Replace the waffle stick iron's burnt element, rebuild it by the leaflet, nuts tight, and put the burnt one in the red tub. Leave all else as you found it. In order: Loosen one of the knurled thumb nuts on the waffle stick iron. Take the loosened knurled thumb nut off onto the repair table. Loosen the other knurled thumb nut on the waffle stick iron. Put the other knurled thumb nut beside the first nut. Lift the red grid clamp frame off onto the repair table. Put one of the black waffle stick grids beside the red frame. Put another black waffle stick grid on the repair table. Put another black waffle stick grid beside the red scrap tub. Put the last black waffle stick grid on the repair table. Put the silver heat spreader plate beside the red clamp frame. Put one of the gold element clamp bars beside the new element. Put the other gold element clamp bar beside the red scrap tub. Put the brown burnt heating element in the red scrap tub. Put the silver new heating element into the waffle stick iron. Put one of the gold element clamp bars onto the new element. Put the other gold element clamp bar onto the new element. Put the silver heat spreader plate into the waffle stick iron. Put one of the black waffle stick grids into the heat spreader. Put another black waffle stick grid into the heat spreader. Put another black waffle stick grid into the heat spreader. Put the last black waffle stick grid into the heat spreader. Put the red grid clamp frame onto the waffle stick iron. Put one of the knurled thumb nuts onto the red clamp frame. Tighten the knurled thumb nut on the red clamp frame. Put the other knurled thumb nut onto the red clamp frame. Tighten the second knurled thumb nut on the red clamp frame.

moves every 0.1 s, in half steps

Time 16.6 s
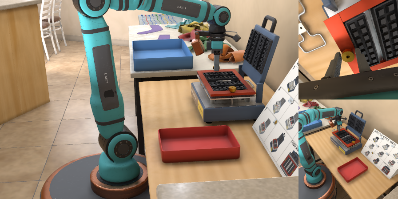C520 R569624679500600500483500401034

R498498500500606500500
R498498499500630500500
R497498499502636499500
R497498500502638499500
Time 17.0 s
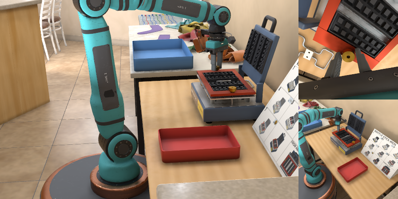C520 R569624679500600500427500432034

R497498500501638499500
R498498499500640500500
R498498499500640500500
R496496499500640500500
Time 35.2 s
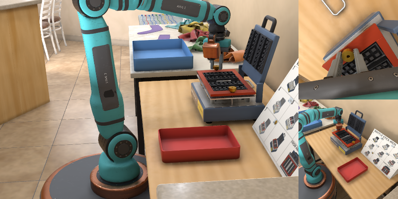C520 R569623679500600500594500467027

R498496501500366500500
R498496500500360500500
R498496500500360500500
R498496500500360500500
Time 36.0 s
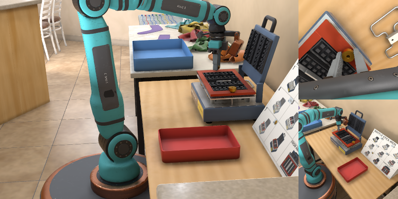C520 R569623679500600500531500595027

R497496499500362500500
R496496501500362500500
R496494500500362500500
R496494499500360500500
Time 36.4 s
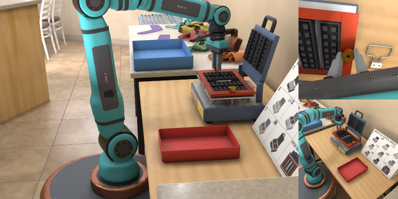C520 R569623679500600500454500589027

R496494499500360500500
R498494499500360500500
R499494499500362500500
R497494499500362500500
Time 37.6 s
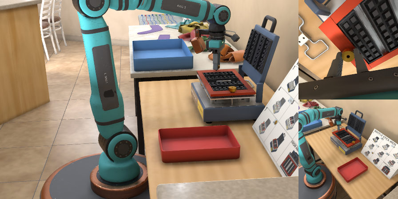C520 R569623679500600500472500404027

R497498499499448498500
hold
R498498500
R500496500500500500500
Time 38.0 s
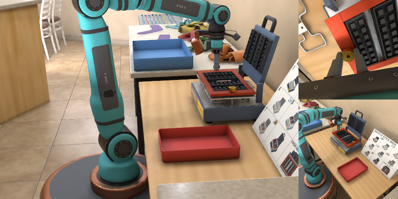C520 R569623679500600500486500401027

hold
hold
R498484498
R495468497
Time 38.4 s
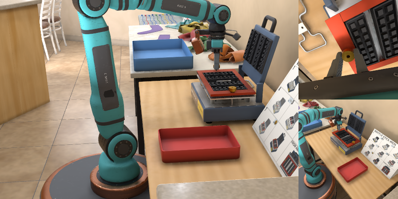C520 R569622679500600500486500401027

R486454488500504500500
R472452474500510500500
R446466449500518500500
R421482428500524500500
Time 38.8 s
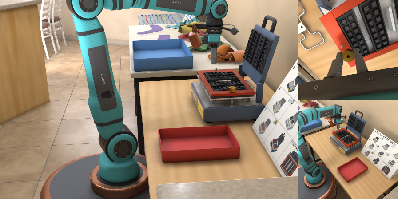C520 R564615674500600500479500402027

R406500412500528500500
R398514407500530500500
R400530407500530500500
R402542410498530501500
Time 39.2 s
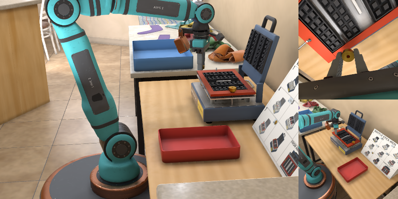C520 R548618659500600501463501407027

R406554413498530501500
R413566417498530501500
R422584428498530501500
R434600440498530501500
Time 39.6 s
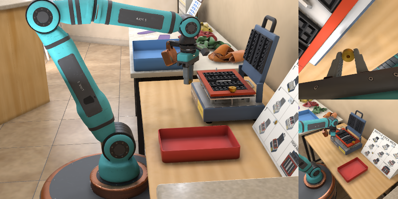C520 R534630646500600501448501415027

R451614455498530501500
R466616469500528500500
R480602482499522498500
R490580493499514498500
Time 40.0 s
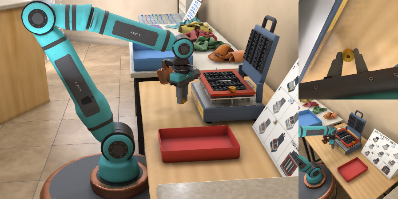C520 R528648641500600500436500424027

R496554498
R498536501
R500520500
hold
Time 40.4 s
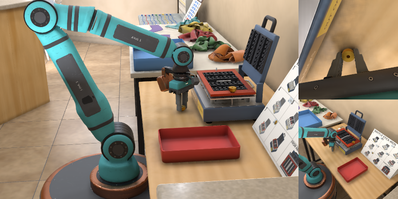C520 R528655641500600500434500425027

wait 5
R501500502
hold
hold
R500500503
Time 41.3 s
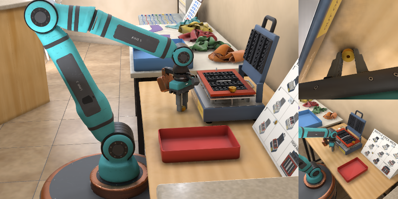C520 R528655641500600500434500425027

hold
hold
R500500500500500500515
hold
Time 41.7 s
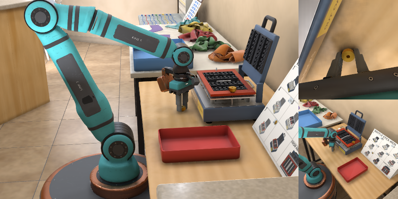C520 R528655641500600500434500425039

hold
hold
R498498501
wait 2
R500488500500518500500
R500474500500538500500
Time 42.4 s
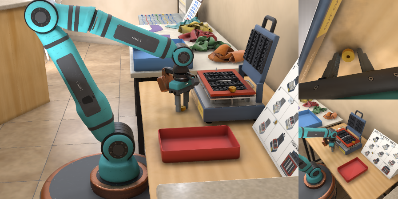C520 R528655641500600500433500426042

R500454500500566500500
R500440500500588500500
R501430498500604500500
R504428498500612500500
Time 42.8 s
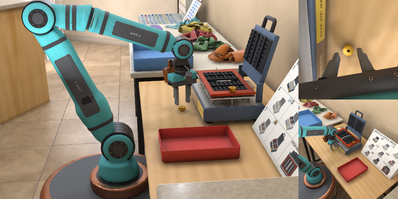C520 R528646641500600500408500462042

R506426496500614500500
R507426496500614500500
R508426495500614500500
R511426493500616500500
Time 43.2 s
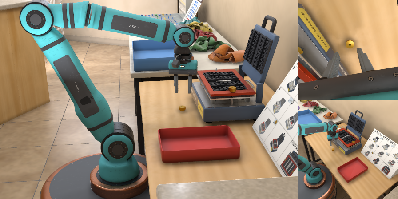C520 R530634640500600500403500526042

R514428490500616500500
R517428488500616500500
R521430485500614500500
R523432483500614500500
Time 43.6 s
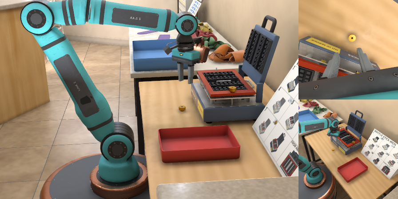C520 R532622638500600500440500580042

R528436479500614500500
R533440476500616500500
R538444472498616499500
R541448472498616500500
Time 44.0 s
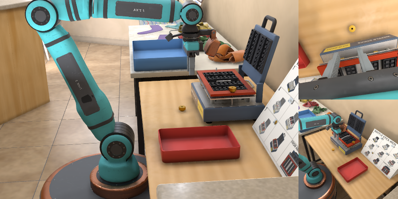C520 R537612634500600501502499600042

R547454467498614500500
R550462464500614500500
R554470461500614500500
R555478459500616500500
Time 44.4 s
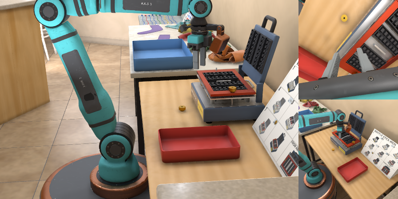C520 R544606629500600501557499582042

R557484459498616501500
R558492458499616502500
R558496458499614502500
R558502459500614500500
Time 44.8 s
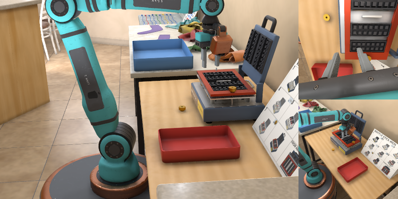C520 R555604621500600501598500522042

R556508459498614500500
R556514459498614500500
R556522460498616500500
R553528460500616500500
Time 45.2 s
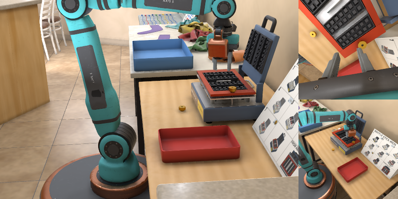C520 R565606614500600500591500458042

R547536464500614500500
R540540470500608500500
R527538479500588500500
R514532488500566500500
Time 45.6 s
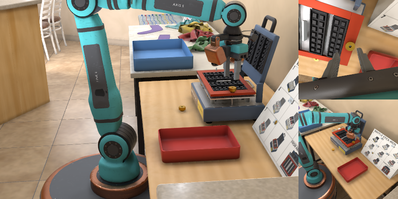C520 R573612609500600501549501413042

R505520496498538499500
hold
hold
hold
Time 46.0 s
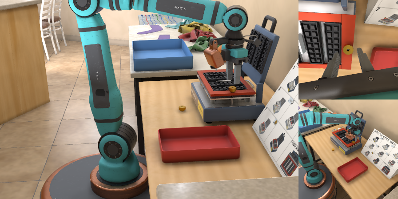C520 R573615608500600500534500406042

hold
hold
hold
hold
R496496501
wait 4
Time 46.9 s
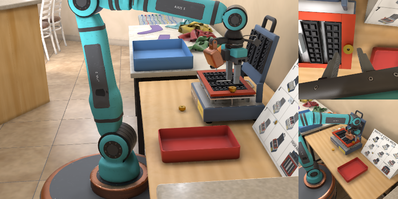C520 R573615608500600500534500406042

R500514500
R500528500
R500538500
R497538501
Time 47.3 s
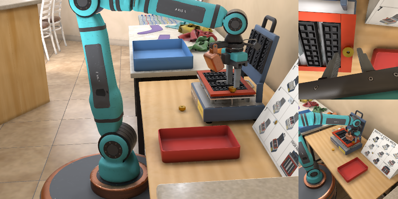C520 R573619608500600500534500406042

R497534501
R497526501
R498516499
hold
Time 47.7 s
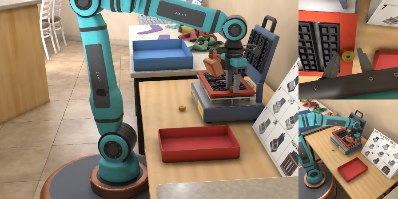C520 R573624608500600500534500406042

hold
R497498501500500500460
R497498501500500500460
R497498501500500500462
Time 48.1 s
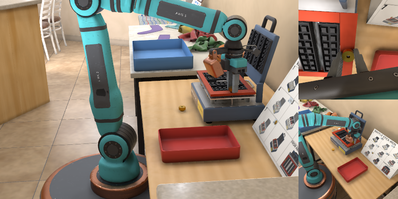C520 R573624608500600500534500406026

hold
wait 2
R497498501500456500500
R497498501500412500500
R497498501500376500500
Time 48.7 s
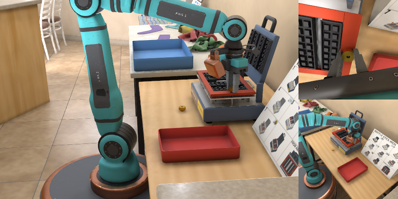C520 R573624608500600500544500410026

R497498501500364500500
R499498502500362500500
R498498501500362500500
R498498501500362500500
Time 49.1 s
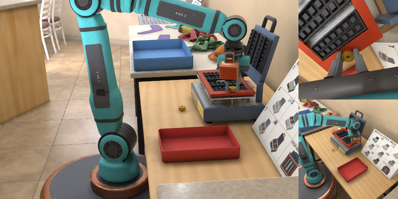C520 R573624608500600500597500475026

R498498501500360500500
R498498500500360500500
R498498500500360500500
R498498499500362500500
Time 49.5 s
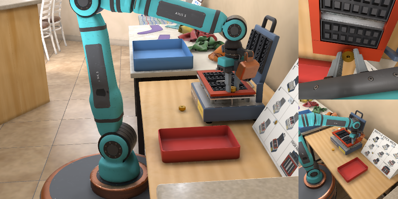C520 R573624608500600500585500552026

R500498500500362500500
R499498501500362500500
R498498501500362500500
R498498501500360500500
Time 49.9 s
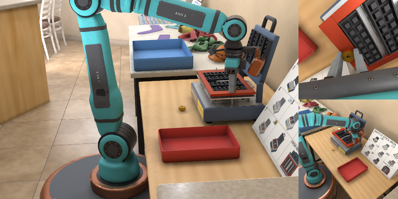C520 R573624608500600500523500597026

R498498500500360500500
R498498500500360500500
R500498500500362500500
R500498500500362500500
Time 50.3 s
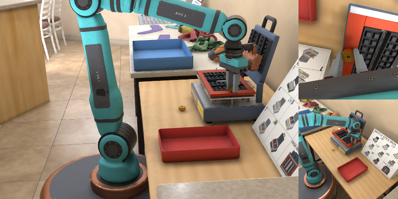C520 R573624608500600500446500584026

R499498502500362500500
R499498501500360500500
R498498501500360500500
R498498501500362500500
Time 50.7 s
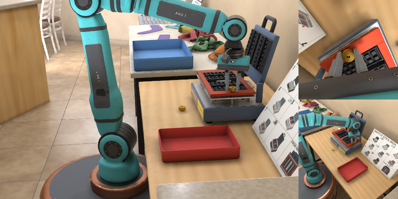C520 R573624608500600500402500520026

R498498500500362500500
R498498500500362500500
R498498502500368500500
R499498502500404500500
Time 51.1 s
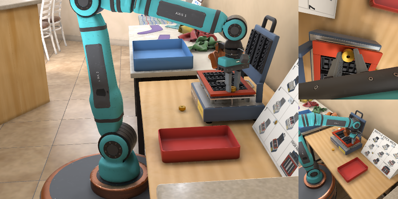C520 R573624608500600500417500445026

hold
R499498501
hold
hold
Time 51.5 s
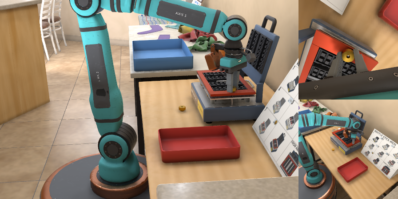C520 R573624608500600500431500427026

hold
R499498501500500500510
R499498501500500500508
hold
hold
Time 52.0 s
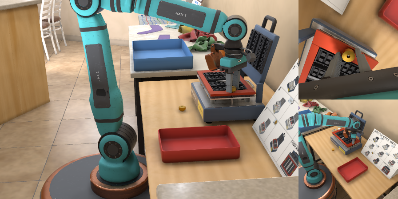C520 R573624608500600500431500427034

R497498500500524500500
R497498500500566500500
R499498499500606500500
R500498500500630500500
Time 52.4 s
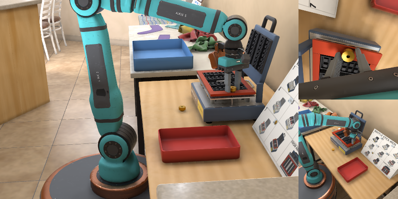C520 R573624608500600500409500458034

R500498500500638500500
R497498501500638500500
R498498500500638498500
R498498500500638498500
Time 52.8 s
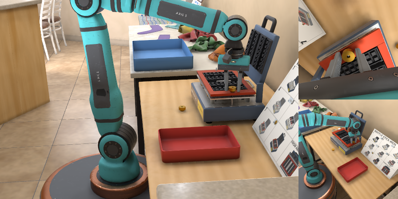C520 R573624608500600500406500535034

R498498501499640498500
R498498501500640500500
R498498501500638500500
R497498500500638500500
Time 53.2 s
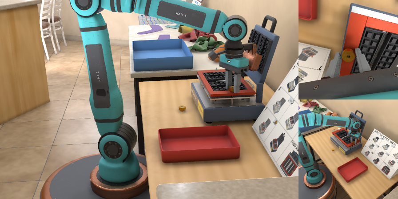C520 R573624608500600500451500587034

R497498501500638500500
R497498501500640500500
R498498500500638500500
R498498500500638500500
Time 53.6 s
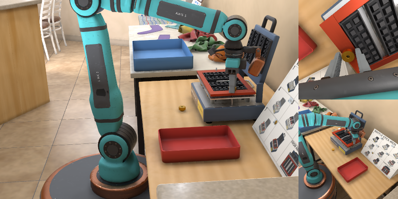C520 R573624608500600501538499593034

R498498501498638501500
R498498501498640501500
R498498501498640501500
R499498502500638500500
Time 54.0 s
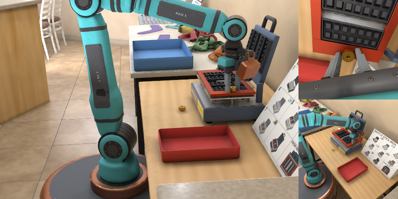C520 R573624608500600500593500537034

R500498500500638500500
R498498499500638500500
R498498500500640500500
R498498500500638500500
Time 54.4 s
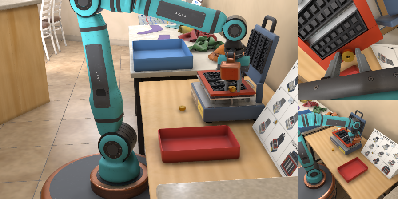C520 R573624608500600500592500460034

R498498501500638500500
R498498501500638500500
R498498501500616500500
R499496502500574500500
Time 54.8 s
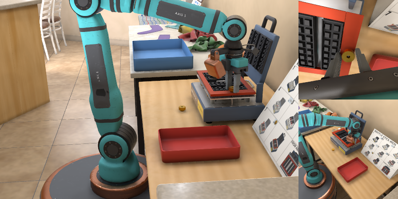C520 R573624608500600500541500409034

hold
R498498499
hold
hold
hold
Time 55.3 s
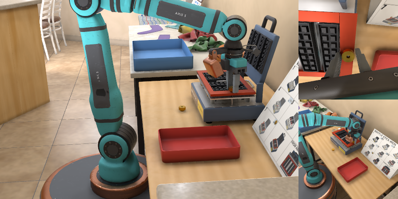C520 R573624608500600500533500406034

R497498501500500500466
hold
hold
hold
R498498499500492500500
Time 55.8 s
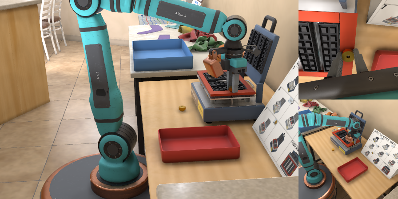C520 R573624608500600500533500406026

R498498499500456500500
R498496499500412500500
R499496502500380500500
R499496502500366500500
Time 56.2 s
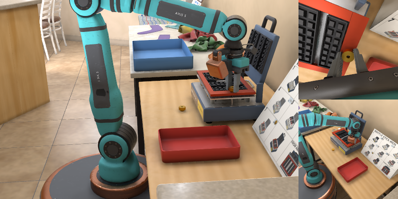C520 R573624608500600500566500425026

R499496501500362500500
R498496501500360500500
R498496501500360500500
R498496501500362500500
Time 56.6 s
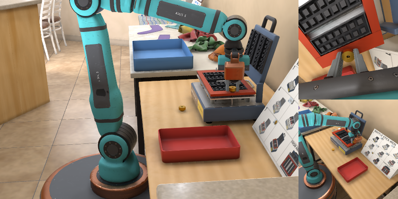C520 R573624608500600500600500495026

R498496500500362500500
R498496500500362500500
R498496499500360500500
R499496502500360500500
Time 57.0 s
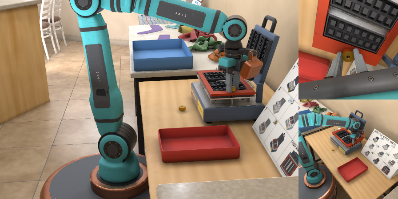C520 R573624608500600500580500560026

R499496501500360500500
R498496501500362500500
R498496501500362500500
R498496500500362500500
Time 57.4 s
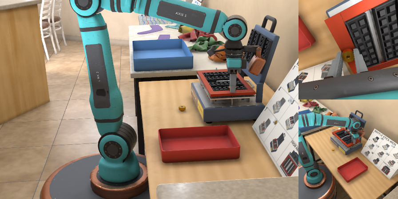C520 R573624608500600500503500600026

R498496500500362498500
R498496500500362498500
R500496500501360498500
R499496502500360500500
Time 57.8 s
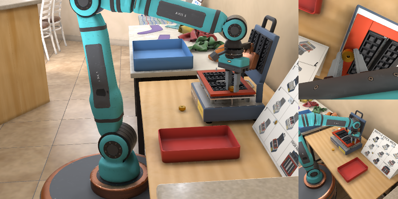C520 R573624608500600500438500579026

R499496501500360500500
R498496501500362500500
R498496501500362500500
R498496500500362500500
